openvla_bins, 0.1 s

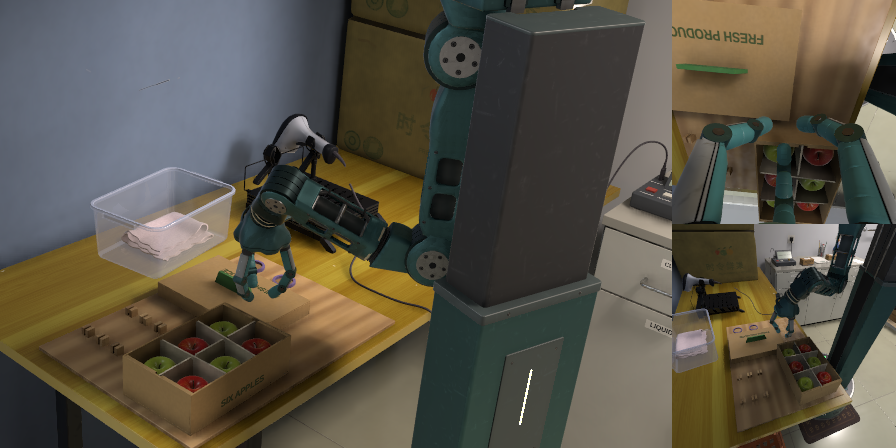R -139 115 1699, -11 88 46, 43 46 -77, 34, tips 0 -25 152, 23 13 152, -21 12 152. Base. Camera 1714, 9 -90 -44

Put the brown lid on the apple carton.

126 126 132 125 138 136 52 128 128 128 129 128 129 127 128 129 128 128 128
